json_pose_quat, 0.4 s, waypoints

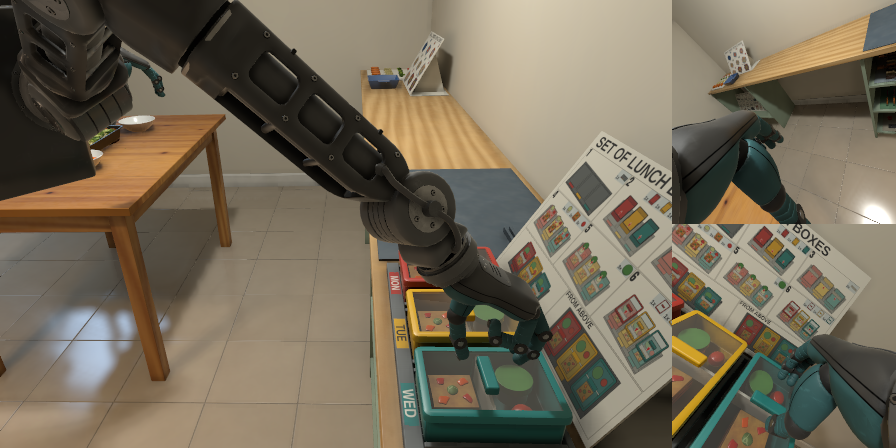R 255 -779 106, 2 -1 -100, 69 -73 2, 49, tips 15 15 124, 24 79 126, 7 78 125, -10 40 62. L 380 382 238, 0 0 -100, -100 0 0, 96, tips 15 12 123, 21 -106 124, 4 -106 125, -13 -107 122. Base. Camera -177 -972 495, 62 65 -44, 71 -70 -3
{"right": {"position": [0.255, -0.779, 0.106], "rotation": [0.008, 0.929, 0.369, 0.008], "gripper": 0.049, "thumb": [0.015, 0.015, 0.124], "index": [0.024, 0.079, 0.126], "middle": [0.007, 0.078, 0.125], "ring": [-0.010, 0.040, 0.062]}, "left": {"position": [0.380, 0.382, 0.238], "rotation": [0.000, 0.707, -0.707, 0.000], "gripper": 0.096, "thumb": [0.015, 0.012, 0.123], "index": [0.021, -0.106, 0.124], "middle": [0.004, -0.106, 0.125], "ring": [-0.013, -0.107, 0.122]}, "base": [0.000, 0.000, 0.000]}

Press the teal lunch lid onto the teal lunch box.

{"right": {"position": [0.215, -0.736, 0.148], "gripper": 0.050, "thumb": [0.015, 0.014, 0.124], "index": [0.024, 0.080, 0.126], "middle": [0.007, 0.080, 0.126], "ring": [-0.010, 0.040, 0.065]}, "left": {"position": [0.380, 0.382, 0.237]}}
